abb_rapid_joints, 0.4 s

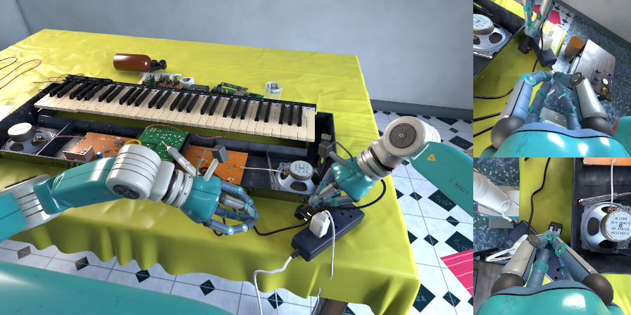R joints 67 82 -52 100 -56 75 -105, 471 -290 80, -3 57 -82, 71 -56 -41, 3, tips 0 -6 125, 4 0 127, 0 10 128, -6 0 128. L joints 69 15 -48 114 -127 63 -8, 375 -161 118, 15 -85 -50, -34 -52 78, 8, tips 0 11 123, 10 0 123, 0 -10 123, -10 0 123. Torso joints 250. Camera 36 -194 559, 74 13 -66, 18 -98 2
T_ROB_R: MoveAbsJ [67.4,81.7,-51.9,100.3,-56.5,74.8,-105.0], vmax, fine, tool0;
T_ROB_R: g_MoveTo 2.7;
T_ROB_R: Set_thumb [0.0,-6.0,125.2];
T_ROB_R: Set_index [3.6,0.0,126.7];
T_ROB_R: Set_middle [0.0,10.1,127.7];
T_ROB_R: Set_ring [-6.3,0.0,127.8];
T_ROB_L: MoveAbsJ [69.3,15.1,-48.3,114.3,-127.4,63.3,-7.8], vmax, fine, tool0;
T_ROB_L: g_MoveTo 7.6;
T_ROB_L: Set_thumb [0.0,10.8,123.3];
T_ROB_L: Set_index [10.4,0.0,123.4];
T_ROB_L: Set_middle [0.0,-10.2,123.3];
T_ROB_L: Set_ring [-10.5,0.0,123.4];
Set_torso [249.6];

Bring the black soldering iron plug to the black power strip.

T_ROB_R: MoveAbsJ [71.4,77.1,-53.8,100.9,-56.6,77.3,-105.9], vmax, fine, tool0;
T_ROB_R: g_MoveTo 0.0;
T_ROB_R: Set_thumb [0.0,12.4,113.6];
T_ROB_R: Set_index [-24.2,0.0,109.7];
T_ROB_R: Set_middle [0.0,-20.2,108.8];
T_ROB_R: Set_ring [23.9,0.0,109.9];
T_ROB_L: g_MoveTo 7.4;
T_ROB_L: Set_thumb [0.0,11.4,123.0];
T_ROB_L: Set_index [9.8,0.0,123.0];
T_ROB_L: Set_middle [0.0,-10.5,123.4];
T_ROB_L: Set_ring [-9.8,0.0,123.0];
